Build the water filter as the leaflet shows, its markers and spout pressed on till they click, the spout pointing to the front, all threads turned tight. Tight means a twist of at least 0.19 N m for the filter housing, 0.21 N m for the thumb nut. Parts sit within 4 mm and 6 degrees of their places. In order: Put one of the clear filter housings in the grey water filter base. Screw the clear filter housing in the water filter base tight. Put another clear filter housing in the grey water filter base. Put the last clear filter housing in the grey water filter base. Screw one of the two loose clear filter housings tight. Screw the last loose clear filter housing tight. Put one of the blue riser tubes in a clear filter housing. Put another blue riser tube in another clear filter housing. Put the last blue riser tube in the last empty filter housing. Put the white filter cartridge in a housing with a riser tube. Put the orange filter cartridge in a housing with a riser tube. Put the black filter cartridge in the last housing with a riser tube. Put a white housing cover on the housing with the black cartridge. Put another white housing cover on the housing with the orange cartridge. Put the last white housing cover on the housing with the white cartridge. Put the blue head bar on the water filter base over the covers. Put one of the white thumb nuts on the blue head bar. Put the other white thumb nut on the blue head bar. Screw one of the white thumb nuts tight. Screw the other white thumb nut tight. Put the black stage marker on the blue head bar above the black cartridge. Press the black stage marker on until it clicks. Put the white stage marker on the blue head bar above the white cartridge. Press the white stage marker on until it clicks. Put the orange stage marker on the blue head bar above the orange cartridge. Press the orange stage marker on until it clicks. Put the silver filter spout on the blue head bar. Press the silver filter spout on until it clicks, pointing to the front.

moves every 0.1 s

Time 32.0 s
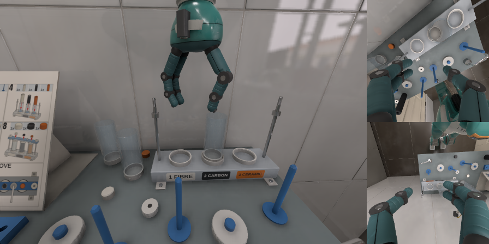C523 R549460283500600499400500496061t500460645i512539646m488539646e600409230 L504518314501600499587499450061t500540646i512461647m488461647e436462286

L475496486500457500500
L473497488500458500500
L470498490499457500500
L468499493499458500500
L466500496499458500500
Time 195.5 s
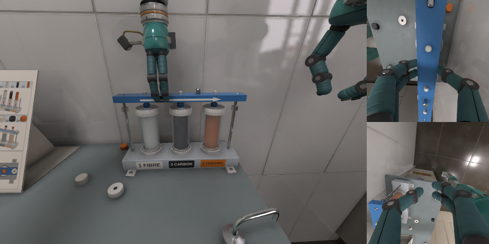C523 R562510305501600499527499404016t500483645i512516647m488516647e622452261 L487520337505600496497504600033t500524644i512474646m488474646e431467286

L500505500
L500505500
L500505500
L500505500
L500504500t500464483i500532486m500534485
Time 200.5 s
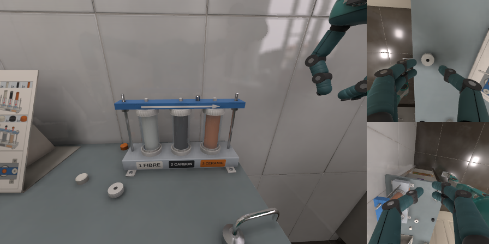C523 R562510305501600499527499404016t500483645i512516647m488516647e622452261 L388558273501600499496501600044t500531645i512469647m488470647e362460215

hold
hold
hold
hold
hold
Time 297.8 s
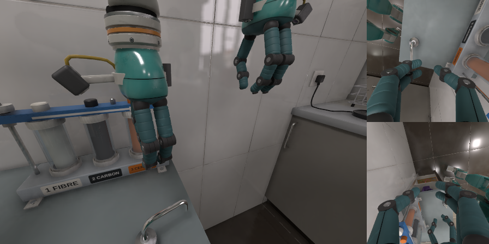C523 R535511320502600499525499403031t500475646i512523647m488523646e598463283 L487537295500600500447500585024t500521646i512480647m488480647e414472282

L513529470499501500500
L509519481499501500500
L505510490
L501503497
hold
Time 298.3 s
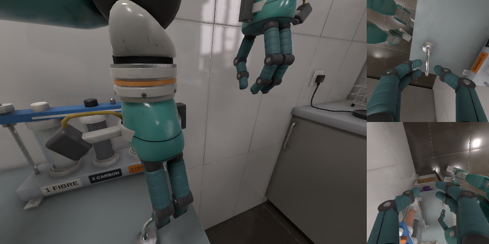C523 R535511320502600499525499403031t500475646i512523647m488523646e598463283 L492546285501600499448501586024t500521646i512480647m488480647e417478283

hold
L500509500
L499518500500501501500
L499521499
L499518500
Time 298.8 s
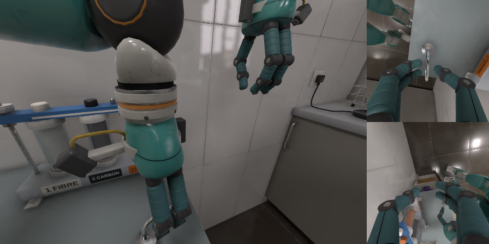C523 R535511320502600499525499403031t500475646i512523647m488523646e598463283 L491552285500600499449501586024t500521646i512480647m488480647e418481283

L499511500
hold
L501501500
Lt500496500i500504500m500504500
Lt500495500i500505500m500505500
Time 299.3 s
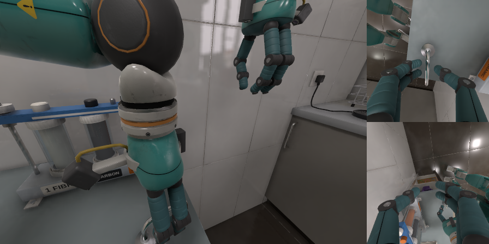C523 R535511320502600499525499403031t500475646i512523647m488523646e598463283 L491555285500600499449501586023t500521646i512480647m488480647e418483283

Lt500495500i500505500m500505500
Lt500495500i500505500m500505500
Lt500495500i500505500m500505500
Lt500495500i500505500m500505500
Lt500495500i500505500m500505500
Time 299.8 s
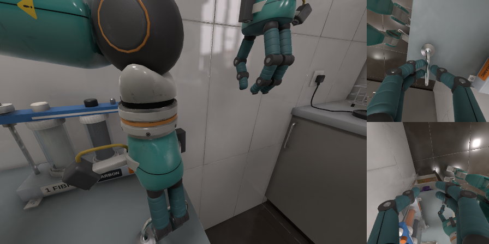C523 R535511320502600499525499403031t500475646i512523647m488523646e598463283 L491555285500600499449501586008t500513646i512488647m488488647e418483283

Lt500495500i500506500m500505500
Lt500499500i500501500m500501500
Lt500493496i500506497m500505497
Lt500487493i500510495m500510495
Lt500482491i500513494m500513494
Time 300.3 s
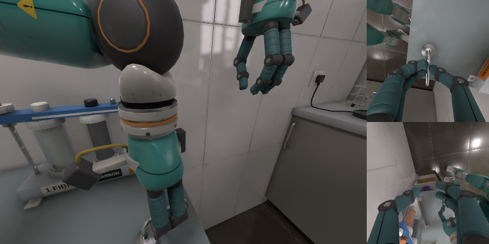C523 R535511320502600499525499403031t500475646i512523647m488523646e598463283 L491555285500600499449501586003t500511645i512490647m488490646e418483283

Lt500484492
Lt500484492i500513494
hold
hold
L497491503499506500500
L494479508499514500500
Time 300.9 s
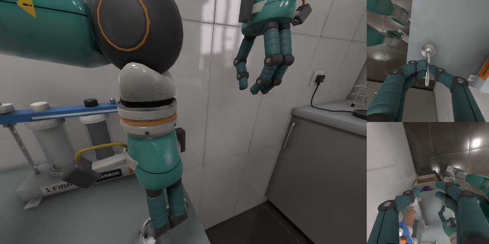C523 R535511320502600499525498403031t500475646i512523647m488523646e598463283 L491553285500600499452501588002t500510645i512490646m488490646e417482283

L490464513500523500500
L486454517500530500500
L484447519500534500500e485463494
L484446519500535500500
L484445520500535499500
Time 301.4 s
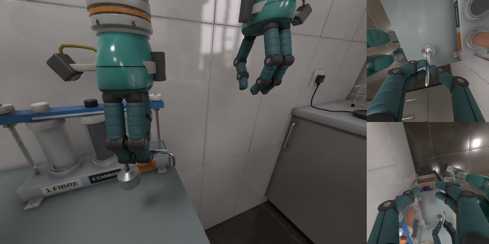C523 R535511320502600499525499403031t500475646i512523647m488523646e598463283 L484529294500600499505501600002t500510645i512490646m488490646e410466280

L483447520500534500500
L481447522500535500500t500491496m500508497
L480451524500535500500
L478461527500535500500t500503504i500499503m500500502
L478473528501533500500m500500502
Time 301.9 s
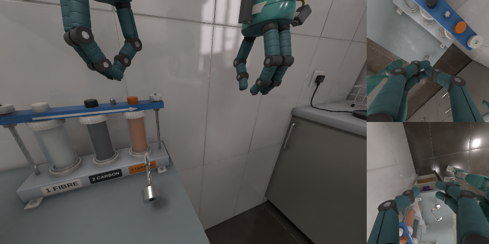C523 R535511320502600499525499403031t500475646i512523647m488523646e598464283 L473503307501600499564500577000t500502642i512496644m488495645e406455277

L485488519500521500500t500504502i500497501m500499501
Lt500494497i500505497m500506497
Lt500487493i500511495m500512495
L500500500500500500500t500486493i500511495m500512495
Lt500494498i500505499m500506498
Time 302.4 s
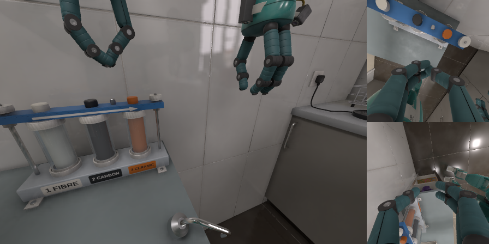C523 R535511320502600499525499403031t500475646i512523647m488523646e598464283 L469499312501600499577500564000t500502643i512497645m488497646e405455276

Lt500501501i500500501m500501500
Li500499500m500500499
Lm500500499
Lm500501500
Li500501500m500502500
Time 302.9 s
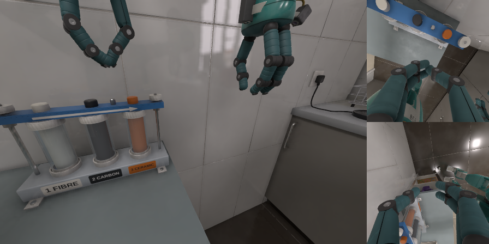C523 R535511320502600499525499403031t500475646i512523647m488523646e598464283 L469499312501600499577500564000t500503644i512495646m488495646e405455276

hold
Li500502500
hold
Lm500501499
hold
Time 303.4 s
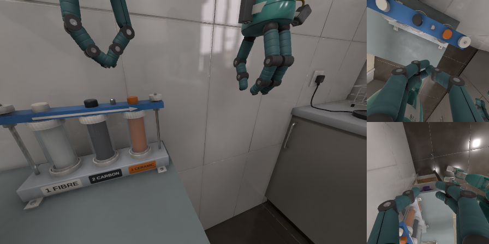C523 R535511320502600499525499403031t500475646i512523647m488523646e598464283 L469499312501600499577500564000t500504645i512495646m488496647e405455276

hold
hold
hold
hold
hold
